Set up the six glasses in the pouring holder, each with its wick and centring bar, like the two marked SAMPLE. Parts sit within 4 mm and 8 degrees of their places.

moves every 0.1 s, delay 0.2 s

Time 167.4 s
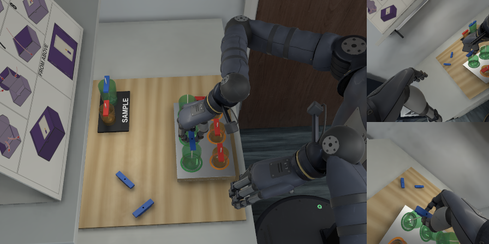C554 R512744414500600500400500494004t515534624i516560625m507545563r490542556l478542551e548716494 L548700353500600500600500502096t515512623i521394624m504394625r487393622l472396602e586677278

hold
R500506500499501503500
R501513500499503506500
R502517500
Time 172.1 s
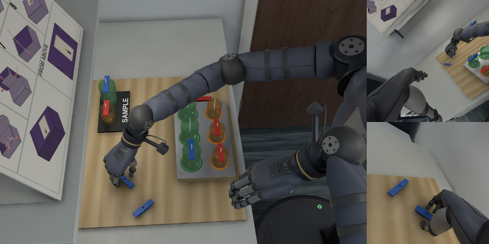C554 R462780401500600500432500427019t515523625i515571625m507543574r490540566l479539560e541728467 L548700353500600500600500502096t515512623i521394624m504394625r487393622l472396602e586677278

Rt500512500i500488500
Rt500504499i500496499m499500499
Rt501507497i501493497m500500497r500500497l500500498
Rt501509497i501492497l501500497
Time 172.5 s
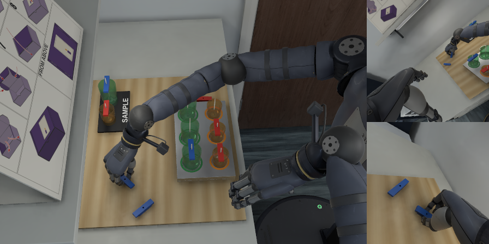C554 R462780401500600500432500427004t515533625i515561626m507543574r490540566l479539560e541728467 L548700353500600500600500502096t515512623i521394624m504394625r487393622l472396602e586677278

R503496502500501500500m500500497r500500497
R507490505500503500500m500500497r500500497l501501497
R514482511500506500500m500500497r500500497
R523476517500510500500m500500497l500500498
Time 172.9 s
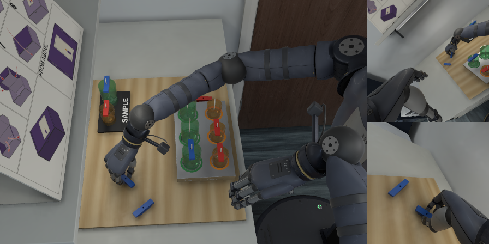C554 R463778402500600500430500428003t515534624i515561625m506543571r490540563l479539557e541728469 L548700353500600500600500502096t515512623i521394624m504394625r487393622l472396602e586677278

R530472523500513500500m500500497r500500497l500500498
R534470525500515500500
R535470526500516500500m500500497r500501497l500501498
R536471526500516499500
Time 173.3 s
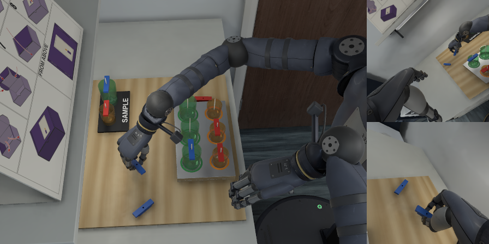C554 R475766411499600500418499442003t515534624i515561625m507544567r490540559l479540554e546725487 L548700353500600500600500502096t515512623i521394624m504394625r487393622l472396602e586677278

R536472527500516499500m500500497l500501498
R536472527500516499500e516484530
R537472527500517499500m500501498r499501499
R538473527500517499500
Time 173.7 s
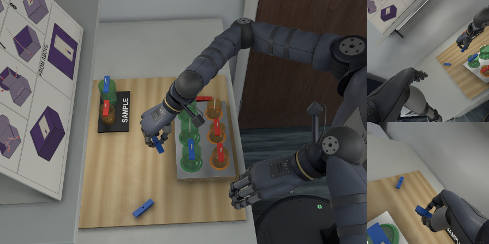C554 R490754423499600500407499464003t515534624i515561625m507544564r490541557l478541552e553720501 L548700353500600500600500502096t515512623i521394624m504394625r487393622l472396602e586677278

R536477526500516499500
R532482525500515499500m500501499r500501499l500501499
R525490520501512499500
R516499512501507499500
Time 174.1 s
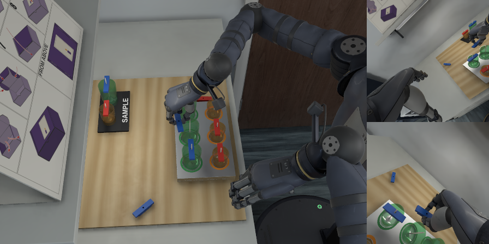C554 R506744434499600499401499487004t515534624i515561625m507545563r490542557l478541551e560715511 L548700353500600500600500502096t515512623i521394624m504394625r487393622l472396602e586677278

R508504505500503499500
R503503502
R501501500501500499500
R500500500
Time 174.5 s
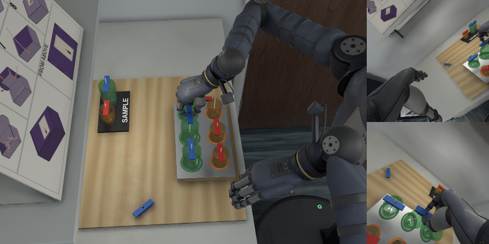C554 R510745437499600500400499494004t515534624i515561625m507545562r490542556l478542551e563715513 L548700353500600500600500502096t515512623i521394624m504394625r487393622l472396602e586677278

hold
R500503500
R501509500500501501500
R501515500
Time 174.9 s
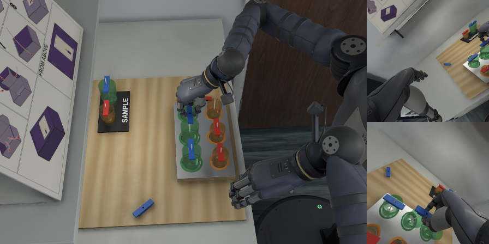C554 R510745437500600501400500494004t515534624i515561625m507545562r490542556l478542551e563715513 L548700353500600500600500502096t515512623i521394624m504394625r487393622l472396602e586677278

R501518499
R500518499
R500516500
R500514501
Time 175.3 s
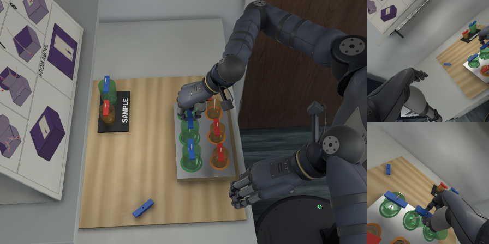C554 R510752437499600501400499495004t515534624i515561625m507545562r490542556l478542551e564718513 L548700353500600500600500502096t515512623i521394624m504394625r487393622l472396602e586677278

R500510500
R500506500
R500502500
hold
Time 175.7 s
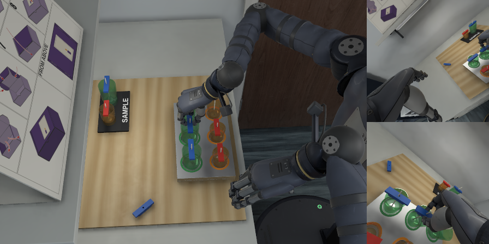C554 R510757437499600501400499495004t515534624i515561625m507545562r490542556l478542551e565720514 L548700353500600500600500502096t515512623i521394624m504394625r487393622l472396602e586677278

hold
Rt501504499i501496499
R500499500t499500500i500499500
Rt500498500i500502500
R500498500t500497500i500503500
R500492499500501500500i500503500
R499485496499502500500t500498500
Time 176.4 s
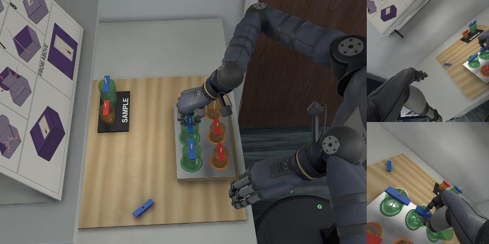C554 R510757437499600501400499495006t515532624i515562625m507545562r490542556l478542551e565720514 L548700353500600500600500502096t515512623i521394624m504394625r487393622l472396602e586677278

R493483487498506500500t500498500m500500502r500498503l500499501e485494488
R488485479497510500500t500498500m500498507r500498506l501498505e476495476
R482493469496513500500m500498508l500498504
R479502463496516500500m500499504l501498506
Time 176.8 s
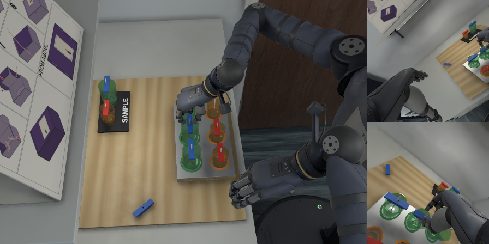C554 R508751434499600498400499501010t515530624i515565626m507545563r490541557l478541551e559718508 L548699353500600500600500502096t515512623i521394624m504394625r487393622l472396602e586677278

R478510461495517501500m500499504r500500502
R478513461495517502500m499499503r500500502l501500504
R478517461495516502500r500500502l500500502
R478519461495516502500m500500502r500500502e484511453
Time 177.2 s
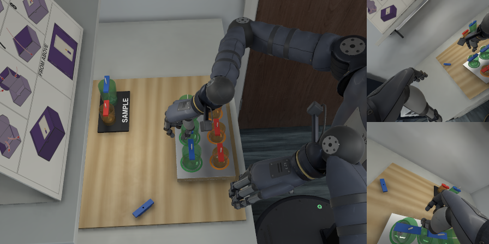C554 R499752418497600492403499525010t515529624i516565626m507543570r490540562l479539558e547722489 L548700353500600500600500502096t515512623i521394624m504394625r487393622l472396602e586677278

R478520460495517502500m500501502r500500502l500500501e487509452
R478520460495517503500r500500502e490509450
R478521460495516503500e494511449
R479522461496516503500e497509448
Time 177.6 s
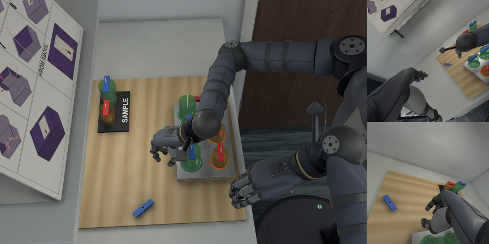C554 R489760400492599486412500548010t515529624i516565626m506543573r490540565l478539559e541727468 L548699353500600500600500502096t515512623i521394624m504394625r487393622l472396602e586677278

R480522464496515504500
R482520468496514504500
R487517477497510503500
R492513487499506502500
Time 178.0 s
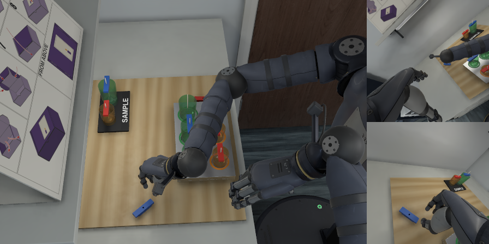C554 R480770384484597483426500567010t515529624i516565626m506543574r490540566l478539560e541730446 L548700353500600500600500502096t515512623i521394624m504394625r487393622l472396602e586677278

R496507495
R499502499
hold
hold
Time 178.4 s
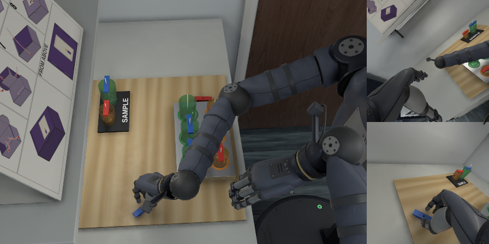C554 R477774378481597483432500573010t515529624i516565626m506543574r490540566l478539560e542731439 L548700353500600500600500502096t515512623i521394624m504394625r487393622l472396602e586677278

R500506500499500500500t500496500i499504500
R501511500t500494500i499506500
R501512501
R500509501i500503500
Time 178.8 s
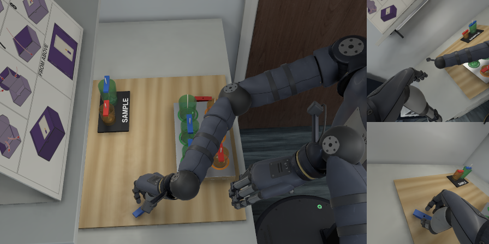C554 R477776378481597482432500573013t515527624i515567626m506543574r490540566l478539560e542732440 L548700353500600500600500502096t515512623i521394624m504394625r487393622l472396602e586677278

R500506500
hold
R500500500
hold
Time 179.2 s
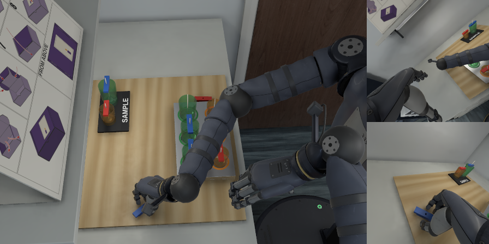C554 R477779378481596482432500573019t515523624i515571626m506543574r490540566l478539560e543733440 L548700353500600500600500502096t515512623i521394624m504394625r487393622l472396602e586677278

Rt501505500i500495500
Rt501512500i501487500
Rt501512500i501487500
Rt500503500i500496499
Rt500506498i500493497m500500498r500500498l501500498
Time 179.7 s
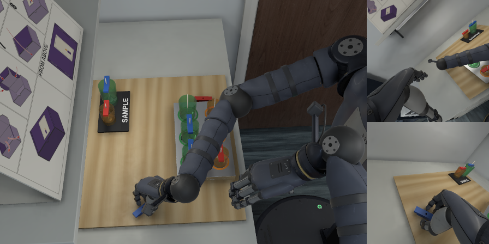C554 R477779378481596482432500573008t515530624i516563626m506543574r490540566l478539560e543733440 L548700353500600500600500502096t515512623i521394624m504394625r487393622l472396602e586677278

Rt500508497i501492497m500500497r500500497
R500499501l501500497
R501492503500499500500m500500497r500500497l501500497
R503483507500497500500t501507498m500500497r500500497
